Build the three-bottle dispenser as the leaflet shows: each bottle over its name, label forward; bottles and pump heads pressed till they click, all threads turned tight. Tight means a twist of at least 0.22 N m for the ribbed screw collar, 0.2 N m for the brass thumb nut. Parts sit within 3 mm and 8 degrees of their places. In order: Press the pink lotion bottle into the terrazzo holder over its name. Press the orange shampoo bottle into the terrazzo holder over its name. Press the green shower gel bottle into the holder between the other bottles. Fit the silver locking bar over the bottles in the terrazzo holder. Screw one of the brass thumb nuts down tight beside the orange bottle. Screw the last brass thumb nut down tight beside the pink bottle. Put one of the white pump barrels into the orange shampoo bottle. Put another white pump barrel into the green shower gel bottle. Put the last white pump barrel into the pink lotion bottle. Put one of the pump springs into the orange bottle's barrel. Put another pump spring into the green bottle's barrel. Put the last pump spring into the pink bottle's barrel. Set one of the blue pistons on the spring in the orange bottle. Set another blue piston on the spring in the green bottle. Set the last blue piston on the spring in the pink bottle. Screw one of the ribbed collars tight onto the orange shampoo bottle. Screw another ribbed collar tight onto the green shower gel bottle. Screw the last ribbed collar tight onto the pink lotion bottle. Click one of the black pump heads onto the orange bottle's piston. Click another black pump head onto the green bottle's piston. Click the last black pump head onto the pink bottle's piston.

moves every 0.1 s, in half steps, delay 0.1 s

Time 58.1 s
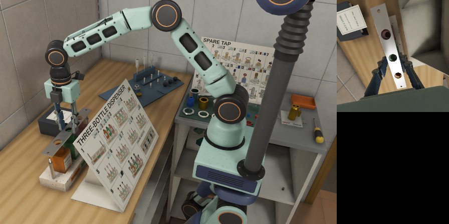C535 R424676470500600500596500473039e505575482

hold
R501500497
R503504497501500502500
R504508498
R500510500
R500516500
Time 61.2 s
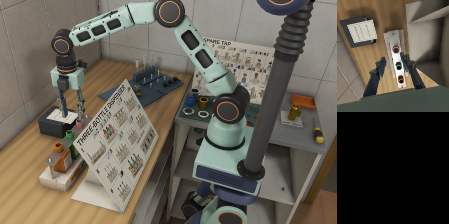C535 R425672488499600500599501485050e508574488

R530502616500476500500
R534510616502474499500
R538518614502474499500e526508556
R542520613500474500496
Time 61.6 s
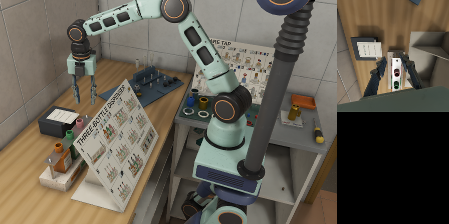C535 R432673513500600500600500503047e513574499

R546520613500474500500
R544522609502474499500
R544524607502474499500
R545526607502474499496
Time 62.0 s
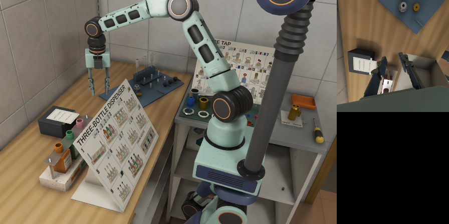C535 R441678538500600500597500524043e520577512

R548530608502474499500
R552534606500474500500
R556542600500476500500
R558548590502480499500
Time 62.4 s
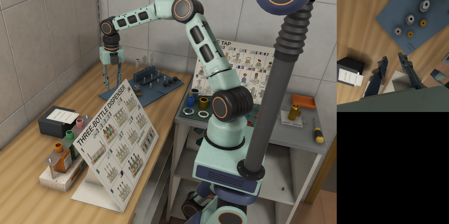C535 R454687564500600499590500544039e526584526

R556554576503484501500
R554556560503488501500
R542552538502492499500
R532546523500494500500
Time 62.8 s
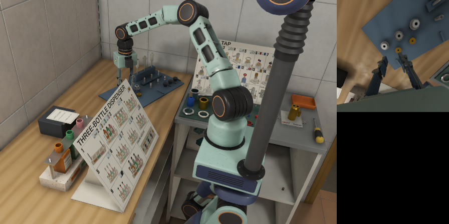C535 R465697577500600500585500552039e530589532

R518538512
R509530507
R503520501
R500512500
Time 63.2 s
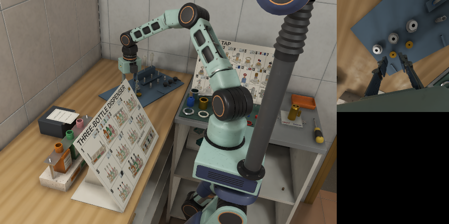C535 R468705579500600499584500554039e532592535

hold
hold
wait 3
R500512500
R500522500
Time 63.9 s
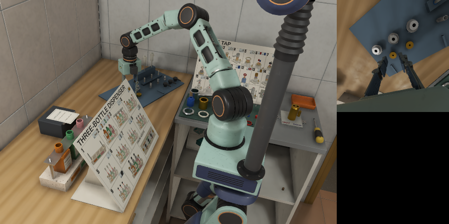C535 R468706579500600500584500554039e532593536

R501528502
R499524503502500499500
R499518503
R500512500
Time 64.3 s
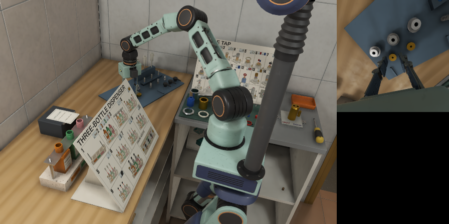C535 R468711579500600500584500554039e530596537

hold
hold
hold
R500500500500500500478
hold
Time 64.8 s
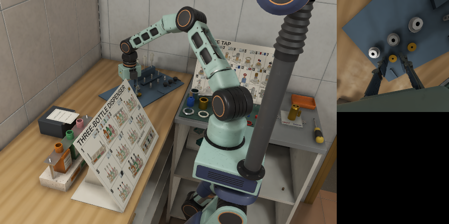C535 R468712579500600500584500554039e530596537

hold
hold
hold
hold
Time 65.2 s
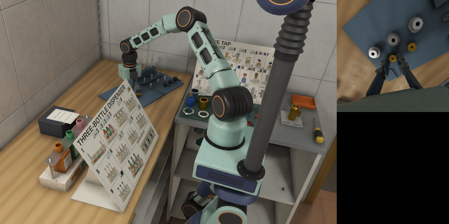C535 R468713579500600500584500554023e530596537

R500494500
R500484500500500500490
R500476500
R500476500
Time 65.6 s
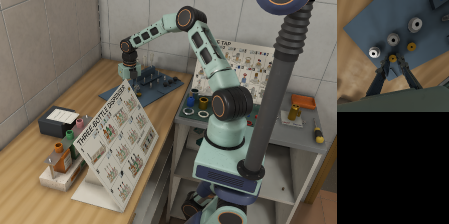C535 R468711579500600500584500554023e530595537

R498480501
R498484501
R500492500
hold
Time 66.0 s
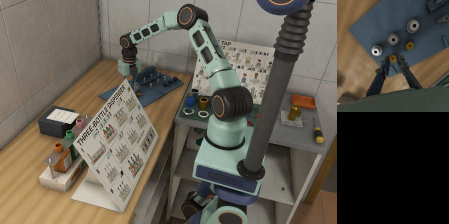C535 R468706579500600500584500554023e531593536

hold
R494492492
R484482478
R468468459499498498500
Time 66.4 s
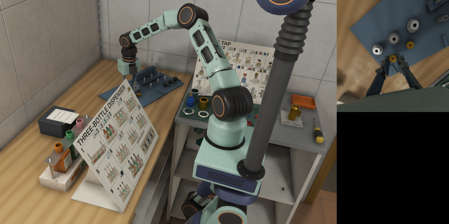C535 R467704577500600500584500554023e531592534

R455456441
R445446421500498500500
R441444408500496500500
R440446400
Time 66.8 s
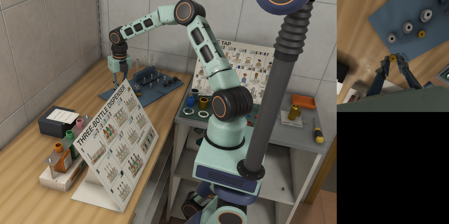C535 R457695564500600500583499555023e527587529

R443452396497496499500
R446456395498496501500
R449460391500496500500
R451466386
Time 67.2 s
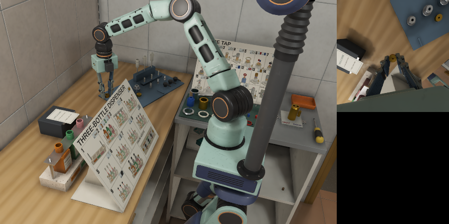C535 R444685541500600500582500558023e522581518

R455472384498496501500
R457472384498496501500
R457472384498496501500
R456474382498496501500
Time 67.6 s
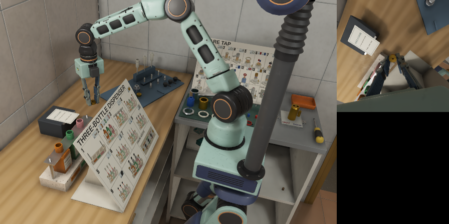C535 R434678516500600500580500560023e517577508

R457476384499496498500
R456476382500496500500
R458476381500496500500
R461478382498496501500
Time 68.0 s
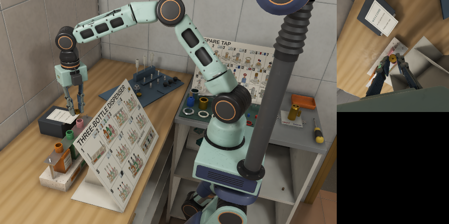C535 R424672486501600500578499562023e507577495

R462482381498496501500
R467488377498496501500
R471494375500496500500
R480504382
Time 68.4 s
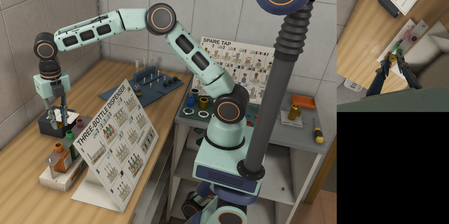C535 R417669463501600500576499565023e501580486

R489514394498498501500
R498522414
R504528438498498501500
R504530464
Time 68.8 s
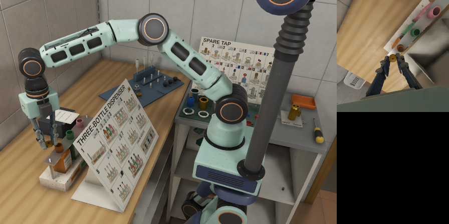C535 R415674440501600500575499566023e494585473

R503528481
R499520494
R499512498
hold
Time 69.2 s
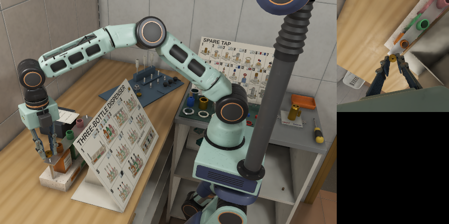C535 R415678438501600499575500566023e493587473

hold
R501500502
hold
hold
hold
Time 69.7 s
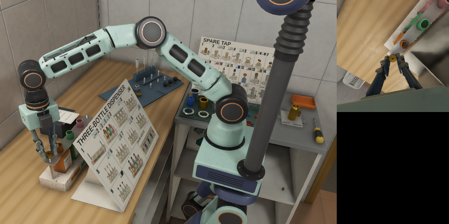C535 R416679438501600499575500566023e493587473

R500500500503500501500
R502502499
R502506499
R500510500
R500512500
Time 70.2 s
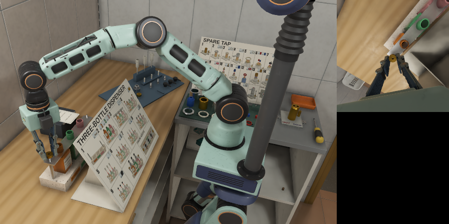C535 R416679438500600501575499566023e493587472

R500510500
R500506500
hold
hold
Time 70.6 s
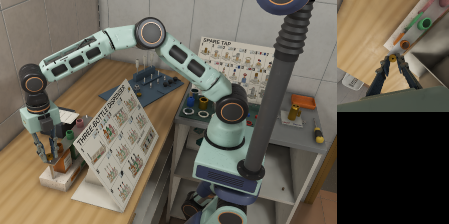C535 R416681438501600501575499566023e492587472

hold
R500504500
R500508500
R500510500
R500510500501508502500
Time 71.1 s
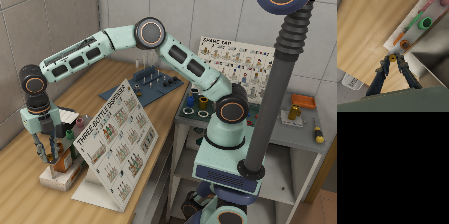C535 R416682438501600501575499566023e492588472

R500506500501548502500e501498497
R500504500500590500500
R500504500498610501500
R500504500498616501500
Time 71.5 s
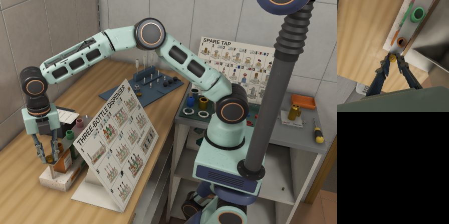C535 R416683438500600501593500537023e492587471

R501504502500616500500
R501504502500616500500
R501504502500616500500
R501504502500616500500
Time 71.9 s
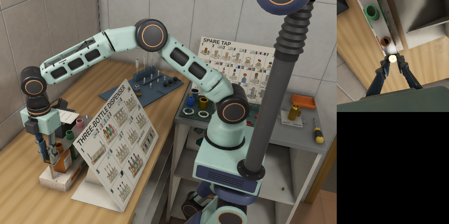C535 R416683438500600500588500453023e494585466

R501504502500616500500
R501504502500616500500
R501504502500616500500
R501504502500614500500
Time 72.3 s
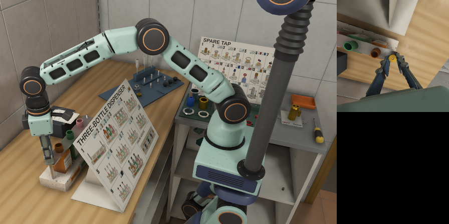C535 R415683438500600501520500402023e495584460

R501502502500614500500
R501502502501616502500
R501502502499614503500
R501500502498616501500
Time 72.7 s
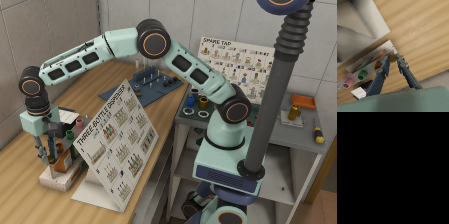C535 R415683438500600501430501428023e497583452

R501500502500614500500
R501500502501616502500
R501500502501614502500
R501500502500614500500
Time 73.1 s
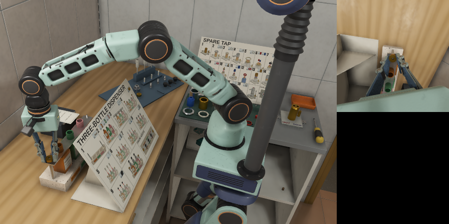C535 R416683438500600500400500496023e498583448

R501500502500616500500
R501500502501614502500
R501500502501612502500
R501500502500604500500
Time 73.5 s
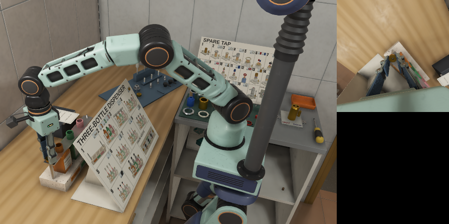C535 R416683438500600500433500574023e499584442

R501500502500568500500
hold
hold
hold
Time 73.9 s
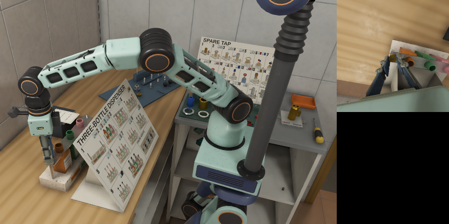C535 R416683438500600500477500597023e499585439

R501500502500500500510
R501500502500500500506
hold
hold
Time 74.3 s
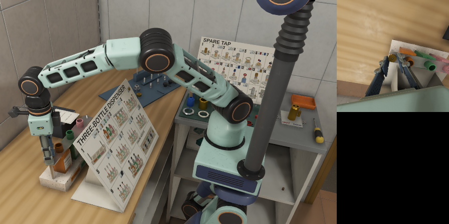C535 R416683438500600501478499598029e499585438

R498502501
R496504506
R489504505500494500500
R476502499500488500500
R475502491502484499500
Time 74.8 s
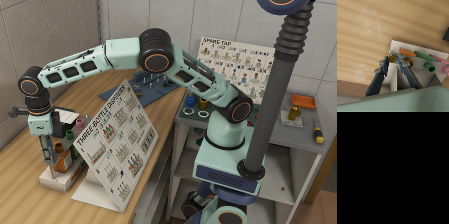C535 R415684439500600500476500597030e499586439

R487502484503482501500
R508502488501480502500
R525498498498480501500
R533498510500482500500
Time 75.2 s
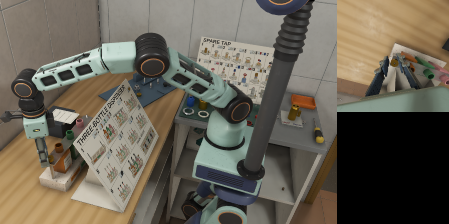C535 R413684436500600501463499593029e497588439

R534498514500482500500
R526500515500482500500
R506500519499482498500
R486500513499482498500
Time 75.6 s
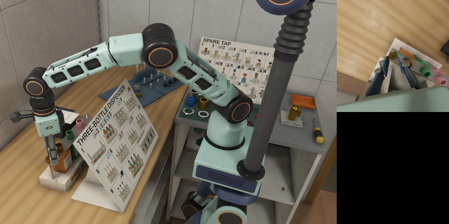C535 R419684439499600501451499587029e501582440

R475502498502482499500
R468500485503482501500
R465500480500482500500
R477500482501482502500
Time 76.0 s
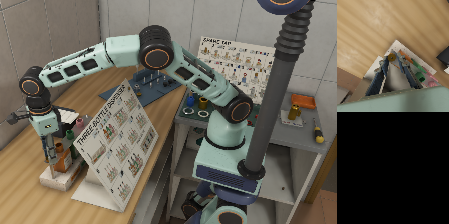C535 R414684438501600501437500578030e497587442

R497500482501482502500
R513500490499482503500
R523500508498482501500
R527500523500482500500
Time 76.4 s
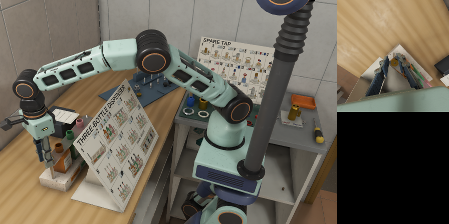C535 R414684435499600500427499569030e498585442

R527500528502482499500
R517500525501482497500
R495498519499482498500
R482500508500482500500
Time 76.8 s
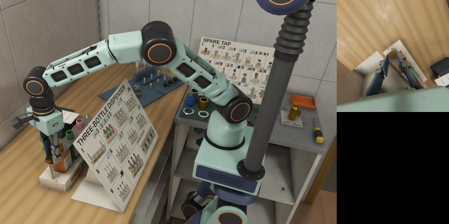C535 R418684440500600501419499559029e500582444

R479502487500482500500
R477500471501482502500
R477500466501482502500
R486500473501482502500
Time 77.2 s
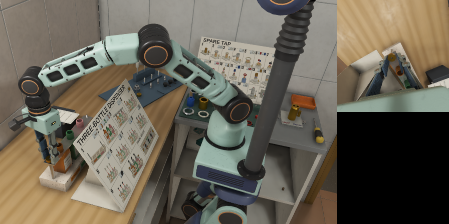C535 R415684438501600500412500547030e497585444

R505500481501482502500
R516500496499482503500
R518498516500482500500
R515498535500482500500
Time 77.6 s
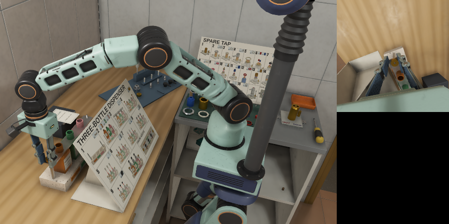C535 R415684434499600501406499534030e498585443

R514500538499482498500
R506500530501484497500
R490500517501484497500
R482500499500482500500
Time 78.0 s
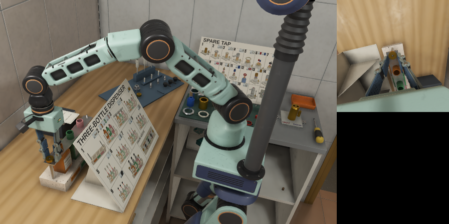C535 R417684441500600501402500521029e499582447

R485500480500482500500
R490500465500484500500
R491500458501486502500
R497500467499492503500
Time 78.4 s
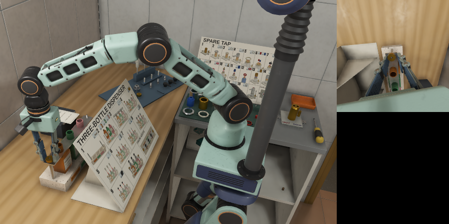C535 R415684439501600501400501508030e497585447

R510498483
R514498503
R511500521
R507500536500500500500
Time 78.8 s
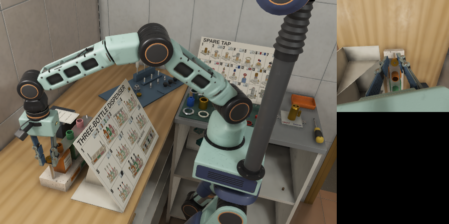C535 R416684435499600500400499504030e499583446

R506500541
R501500532
R490500517
R484500498
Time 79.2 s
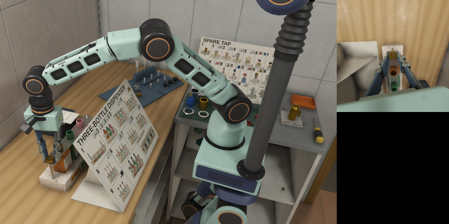C535 R416684441499600500400499504029e499582449

R489500479
R491500465
R492500460
R496500469
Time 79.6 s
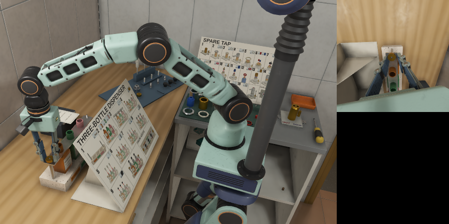C535 R415684437501600501400501504030e497585446

R501498482499500503500
R503498492
hold
hold
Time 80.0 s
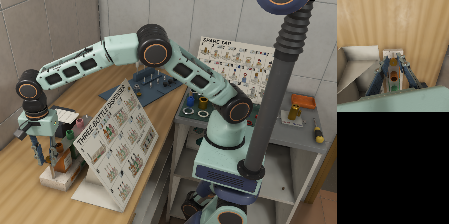C535 R415684434500600501400500504029e497585445

hold
R507500501
R514498503
R512498512
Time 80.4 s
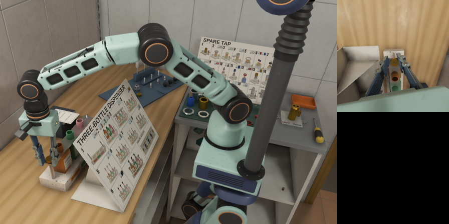C535 R416684434499600500400499504030e499583446

R507498527
R508498540
R506498541
R495498524
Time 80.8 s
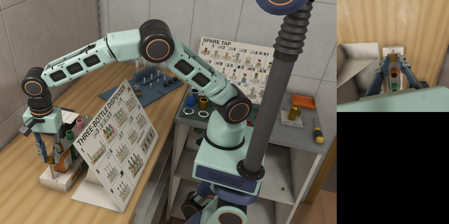C535 R417684440499600500400499503030e499582448

R487498510
R486498487
R495502472
R494500461
